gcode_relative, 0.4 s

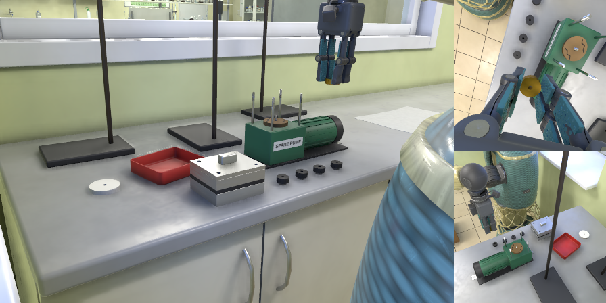R 614 -389 208, 2 1 -100, 100 8 2, 28. Camera 33 302 320, 77 -54 -32, -57 -82 2

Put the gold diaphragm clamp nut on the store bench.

G91 G1 X-38.0 Y-37.2 Z-43.2 A0.3 B0.2 C-44.6 S0.0
